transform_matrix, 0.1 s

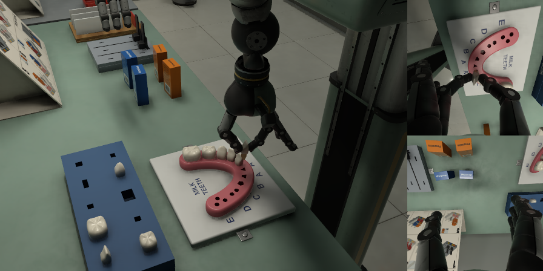R 442 -301 271, 0 0 -100, 0 100 0, 126, tips 0 -75 145, 23 74 147, 0 74 147, -23 74 147. L 290 65 102, 0 0 -100, 97 -25 0, 8, tips 0 15 145, 23 -88 141, 0 -11 146, -23 -78 145. Base. Camera 633 580 599, -35 -71 -61, -90 44 0
right matrix: -1.000 0.001 -0.002 0.442 0.001 1.000 0.001 -0.301 0.002 0.001 -1.000 0.271; gripper: 0.126; thumb: 0.000 -0.075 0.145; index: 0.023 0.074 0.147; middle: 0.000 0.074 0.147; ring: -0.023 0.074 0.147
left matrix: 0.246 0.969 -0.002 0.290 0.969 -0.246 0.000 0.065 -0.001 -0.002 -1.000 0.102; gripper: 0.008; thumb: 0.000 0.015 0.145; index: 0.023 -0.088 0.141; middle: 0.000 -0.011 0.146; ring: -0.023 -0.078 0.145
base: 0.000 0.000 0.000

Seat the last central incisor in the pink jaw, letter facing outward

right matrix: -1.000 0.001 -0.003 0.442 0.001 1.000 0.001 -0.301 0.003 0.001 -1.000 0.271
left matrix: 0.247 0.969 -0.005 0.290 0.969 -0.247 -0.001 0.065 -0.002 -0.004 -1.000 0.087; gripper: 0.000; thumb: 0.000 0.006 0.141; index: 0.023 -0.089 0.140; middle: 0.000 0.005 0.139
